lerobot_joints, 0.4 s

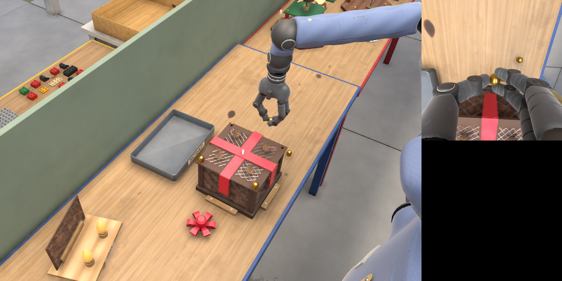R joints 130 64 -133 112 -78 13 -53, 655 -503 155, 0 1 -100, -99 -11 0, 4, tips 0 -14 175, 15 14 177, -15 12 176. Torso joints 635. Base. Camera 172 504 1161, 41 -56 -72, -79 -61 2
{"j1.pos": 129.9, "j2.pos": 63.8, "j3.pos": -133.4, "j4.pos": 111.9, "j5.pos": -77.6, "j6.pos": 13.1, "j7.pos": -53.2, "grip.pos": 3, "thumb_x.pos": 0.0, "thumb_y.pos": -14.0, "thumb_z.pos": 174.7, "index_x.pos": 15.2, "index_y.pos": 14.3, "index_z.pos": 177.2, "middle_x.pos": -15.2, "middle_y.pos": 11.5, "middle_z.pos": 176.3, "t1.pos": 634.8, "forward.pos": 0.0, "left.pos": 0.0, "turn_left.pos": 0.0}

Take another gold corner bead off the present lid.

{"j1.pos": 122.3, "j2.pos": 65.9, "j3.pos": -135.2, "j4.pos": 111.8, "j5.pos": -71.3, "j6.pos": 6.3, "j7.pos": -54.4, "grip.pos": 0, "thumb_x.pos": 0.0, "thumb_y.pos": -6.5, "thumb_z.pos": 171.4, "index_x.pos": 15.2, "index_y.pos": 6.7, "index_z.pos": 174.2, "middle_x.pos": -15.2, "middle_y.pos": 5.7, "middle_z.pos": 174.2, "t1.pos": 636.2, "forward.pos": -0.1, "left.pos": 0.0, "turn_left.pos": 0.0}
